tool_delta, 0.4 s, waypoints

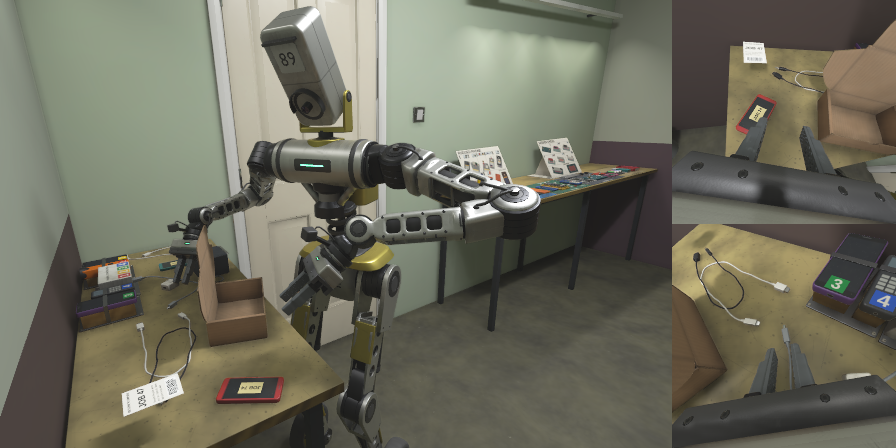R -477 460 993, -16 75 -65, -97 0 24, 20. L -112 368 673, -75 64 -17, -22 0 98, 46. Base. Camera 523, -1 29 96, 100 3 0

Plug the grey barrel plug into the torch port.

R501504564499500501500 L500500500 B500500500
